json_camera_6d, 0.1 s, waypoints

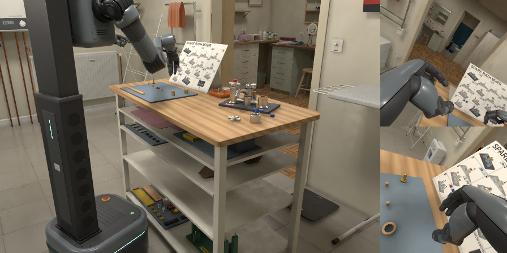R -110 -326 1921, 1 95 32, 21 -31 93, 43, tips 17 17 124, 26 76 125, 6 76 125, -13 40 67. L -419 -543 2074, 83 49 -27, -46 30 -84, 19, tips 17 -22 124, 26 -71 125, 6 -44 75, -13 -40 67. Base. Camera 1288, -1 -94 -34
{"right": {"position": [-0.110, -0.326, 1.921], "rotation": [-0.977, -0.057, 0.204, 0.212, -0.312, 0.926], "gripper": 0.043, "thumb": [0.017, 0.017, 0.124], "index": [0.026, 0.076, 0.125], "middle": [0.006, 0.076, 0.125], "ring": [-0.013, 0.040, 0.067]}, "left": {"position": [-0.419, -0.543, 2.074], "rotation": [0.327, -0.817, -0.474, -0.456, 0.303, -0.837], "gripper": 0.019, "thumb": [0.017, -0.022, 0.124], "index": [0.026, -0.071, 0.125], "middle": [0.006, -0.044, 0.075], "ring": [-0.013, -0.040, 0.067]}, "base": [0.000, 0.000, 0.000]}

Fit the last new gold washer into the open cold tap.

{"right": {"position": [-0.131, -0.335, 1.941], "rotation": [-0.963, -0.086, 0.257, 0.271, -0.310, 0.911], "gripper": 0.043, "thumb": [0.017, 0.017, 0.124], "index": [0.026, 0.077, 0.125], "middle": [0.006, 0.076, 0.125], "ring": [-0.013, 0.040, 0.067]}, "left": {"position": [-0.420, -0.543, 2.074], "rotation": [0.327, -0.822, -0.467, -0.456, 0.296, -0.839], "gripper": 0.020, "thumb": [0.017, -0.021, 0.123], "index": [0.026, -0.072, 0.125], "middle": [0.006, -0.044, 0.074], "ring": [-0.013, -0.040, 0.066]}, "base": [0.000, 0.000, -0.001]}
